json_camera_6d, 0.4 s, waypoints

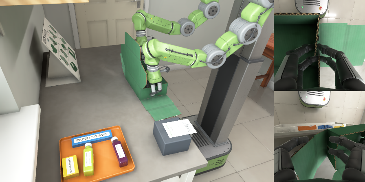R 37 -194 1237, 8 94 34, 34 29 -89, 48, tips 19 -32 131, 18 32 131, -18 32 130, -18 -36 131. L 88 11 1026, 7 78 62, 35 56 -75, 0, tips 19 -1 143, 18 -15 141, -18 -7 139, -18 7 139. Base. Camera 1506, 3 -80 -59
{"right": {"position": [0.037, -0.194, 1.237], "rotation": [0.939, -0.182, 0.292, 0.335, 0.295, -0.895], "gripper": 0.048, "thumb": [0.019, -0.032, 0.131], "index": [0.018, 0.032, 0.131], "middle": [-0.018, 0.032, 0.130], "ring": [-0.018, -0.036, 0.131]}, "left": {"position": [0.088, 0.011, 1.026], "rotation": [0.934, -0.271, 0.234, 0.351, 0.562, -0.749], "gripper": 0.000, "thumb": [0.019, -0.001, 0.143], "index": [0.018, -0.015, 0.141], "middle": [-0.018, -0.007, 0.139], "ring": [-0.018, 0.007, 0.139]}, "base": [0.000, 0.000, 0.000]}

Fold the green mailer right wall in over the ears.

{"right": {"position": [0.050, -0.190, 1.173], "rotation": [0.938, -0.182, 0.294, 0.341, 0.349, -0.873], "gripper": 0.048, "thumb": [0.019, -0.032, 0.131], "index": [0.018, 0.032, 0.131], "middle": [-0.018, 0.033, 0.131], "ring": [-0.018, -0.031, 0.130]}, "left": {"position": [0.089, 0.015, 1.028], "rotation": [0.934, -0.274, 0.230, 0.349, 0.561, -0.751], "gripper": 0.000, "thumb": [0.020, -0.013, 0.136], "index": [0.018, 0.000, 0.136], "middle": [-0.018, 0.002, 0.135], "ring": [-0.018, -0.003, 0.135]}, "base": [0.000, 0.000, 0.000]}
